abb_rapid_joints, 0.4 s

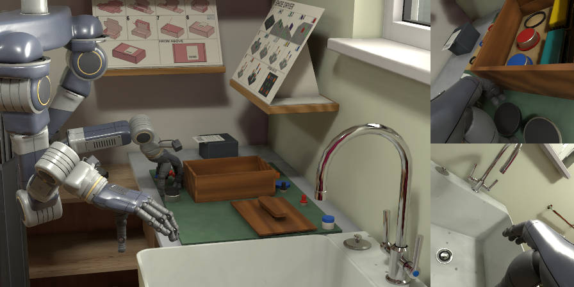R joints -87 11 138 130 36 -83 -47, 384 -328 990, 34 -1 -94, 94 1 34, 96, tips 15 -12 123, 21 106 124, 4 106 125, -13 107 122, -28 104 102. L joints 28 -26 -9 124 -33 -73 50, 277 347 863, 0 1 -100, -37 -93 -1, 60, tips 15 -9 124, 24 -84 125, 7 -85 125, -10 -40 66, -21 -39 59. Torso joints 646. Base. Camera 721 -1601 1557, -15 95 -27, 99 16 1
T_ROB_R: MoveAbsJ [-87.3,11.5,138.3,129.7,35.8,-82.8,-46.5], vmax, fine, tool0;
T_ROB_R: g_MoveTo 96.0;
T_ROB_R: Set_thumb [15.0,-12.0,123.1];
T_ROB_R: Set_index [21.1,105.7,124.2];
T_ROB_R: Set_middle [4.0,106.3,125.3];
T_ROB_R: Set_ring [-12.5,106.7,121.6];
T_ROB_R: Set_little [-28.1,104.4,102.2];
T_ROB_L: MoveAbsJ [27.9,-26.5,-9.2,124.2,-32.5,-73.0,50.4], vmax, fine, tool0;
T_ROB_L: g_MoveTo 60.4;
T_ROB_L: Set_thumb [14.7,-9.1,124.3];
T_ROB_L: Set_index [24.0,-84.3,125.1];
T_ROB_L: Set_middle [6.5,-84.8,125.4];
T_ROB_L: Set_ring [-9.7,-40.4,65.8];
T_ROB_L: Set_little [-21.1,-39.0,59.4];
Set_torso [646.4];
Set_base [0.0,0.0,0.0];

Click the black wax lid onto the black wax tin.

T_ROB_R: MoveAbsJ [-87.4,11.5,138.3,129.7,35.8,-82.8,-46.4], vmax, fine, tool0;
T_ROB_L: MoveAbsJ [28.2,-26.0,-10.1,124.0,-33.6,-74.2,52.1], vmax, fine, tool0;
T_ROB_L: g_MoveTo 49.0;
T_ROB_L: Set_thumb [15.0,-14.5,124.3];
T_ROB_L: Set_index [24.0,-77.0,125.1];
T_ROB_L: Set_middle [6.5,-78.2,125.4];
T_ROB_L: Set_ring [-9.8,-40.3,65.4];
T_ROB_L: Set_little [-20.8,-39.0,59.5];
Set_base [-0.1,-0.3,0.0];
